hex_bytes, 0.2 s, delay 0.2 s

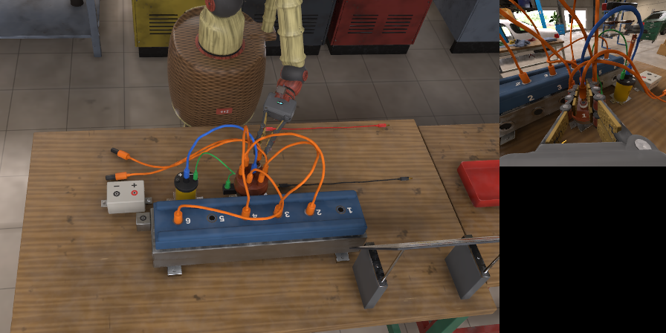R 175 1253 1062, -35 30 -89, -93 1 37, 15. Base. Camera 2262, 9 78 62, 99 -11 0

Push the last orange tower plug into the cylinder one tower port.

7D58028047FB84D7DCFFD800800800
